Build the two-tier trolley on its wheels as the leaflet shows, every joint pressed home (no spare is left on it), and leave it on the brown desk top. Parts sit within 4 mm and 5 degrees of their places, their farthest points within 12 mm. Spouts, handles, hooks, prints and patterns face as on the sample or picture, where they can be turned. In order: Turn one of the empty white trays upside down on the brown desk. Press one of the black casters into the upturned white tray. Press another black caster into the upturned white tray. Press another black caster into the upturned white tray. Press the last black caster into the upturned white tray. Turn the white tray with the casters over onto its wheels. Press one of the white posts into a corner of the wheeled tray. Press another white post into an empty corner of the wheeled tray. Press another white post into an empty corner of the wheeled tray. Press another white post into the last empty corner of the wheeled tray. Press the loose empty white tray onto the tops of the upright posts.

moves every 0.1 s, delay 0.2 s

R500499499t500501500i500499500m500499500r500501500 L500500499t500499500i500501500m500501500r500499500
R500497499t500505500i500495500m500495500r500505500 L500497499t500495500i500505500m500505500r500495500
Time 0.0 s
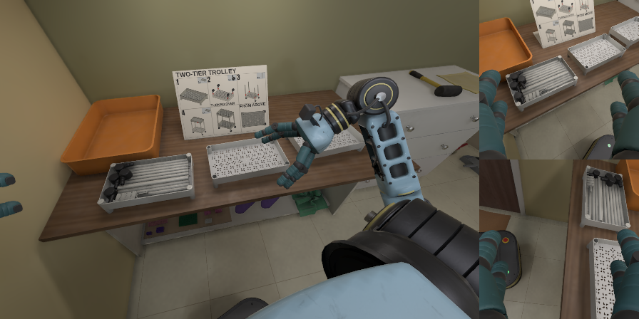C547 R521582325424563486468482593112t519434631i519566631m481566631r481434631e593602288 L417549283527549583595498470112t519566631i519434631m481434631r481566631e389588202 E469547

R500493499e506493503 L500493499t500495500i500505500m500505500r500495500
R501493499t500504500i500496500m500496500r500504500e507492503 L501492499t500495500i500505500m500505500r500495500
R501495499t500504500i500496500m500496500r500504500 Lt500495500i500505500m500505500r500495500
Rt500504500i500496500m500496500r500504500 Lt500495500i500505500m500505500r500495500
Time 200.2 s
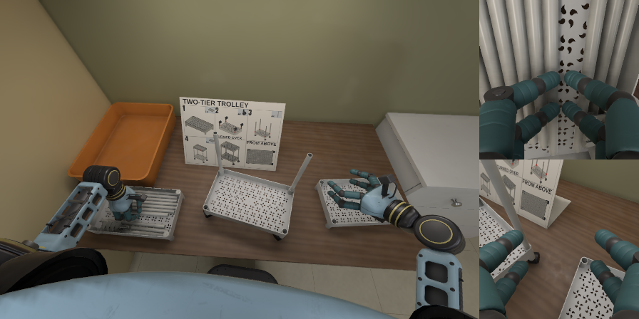C556 R578628313460550577589500546070t519457631i519543631m481543631r481457631e573613200 L402675306499599486493486401003t519513630i519493628m481493628r481511630e401605239 E508556

L500503492i500490504m500489504
L500503491i500490504m500489504
L500503492i500489504m500488504
L499502492
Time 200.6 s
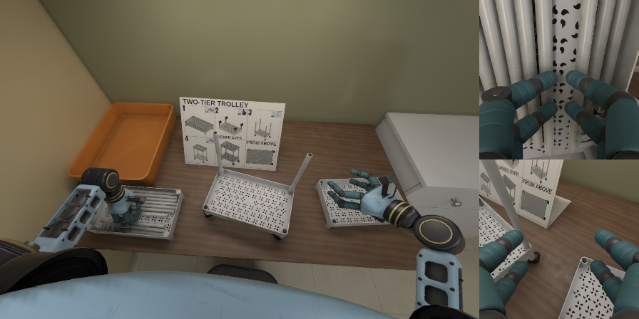C556 R578628313460550577589500546070t519457631i519543631m481543631r481457631e573613200 L402675304499599486493486401008t519514631i519490629m481491629r481514631e401605237 E508556

L500503492i500492503m500491502
L500502494i500493502
L500501496i500496501m500496501
L500498499i500498500m500498500
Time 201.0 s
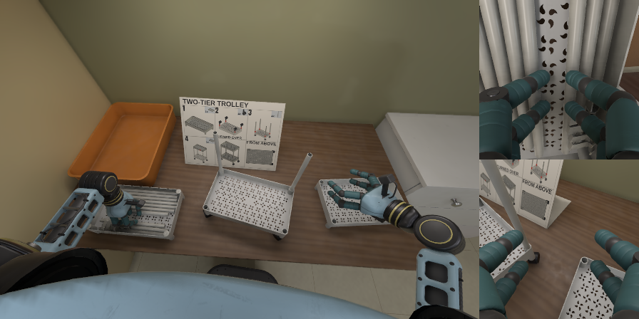C556 R578628313460550577589500546070t519457631i519543631m481543631r481457631e573613200 L402675301499599487493486401015t519514631i519482633m481482632r481514631e401604235 E508556

L500493500i500500499m500501500
L500485500i500502499m500502499
L500477499i500505499m500505499
L501475499i500505499m500505499
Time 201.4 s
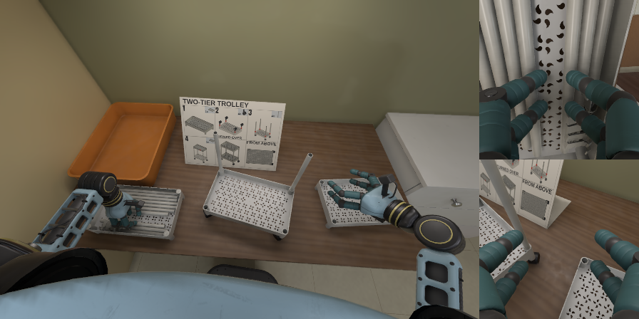C556 R578628313460550577589500546070t519457631i519543631m481543631r481457631e573613200 L402674300499599486493486401018t519514631i519480632m481480633r481514631e401604233 E508556

L500477499m500504499
L500484500
L500492500
hold
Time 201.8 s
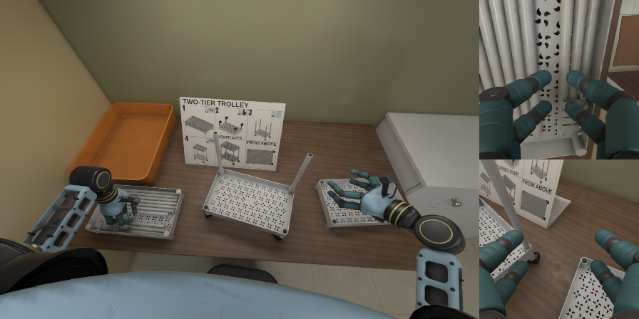C556 R578628313460550577589500546070t519457631i519543631m481543631r481457631e573613200 L402667301499599487493487401013t519514631i519485632m481485631r481514631e399602232 E508556

Lm500501500
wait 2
L501507505500501500500
L502515511
L502521516
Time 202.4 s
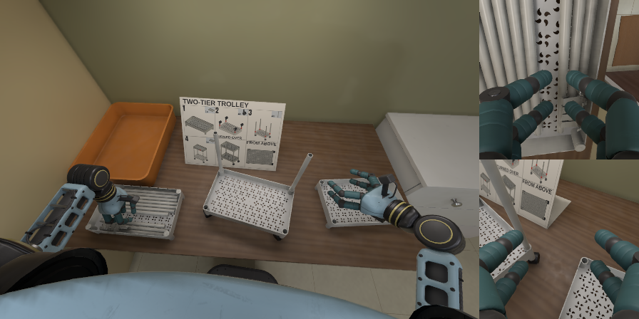C556 R578628313460550577589500546070t519457631i519543631m481543631r481457631e573613200 L402665301499599486493486401013t519514631i519485631m481486631r481514631e399602232 E508556

L502521516
L502519511
L501515505
L500511501
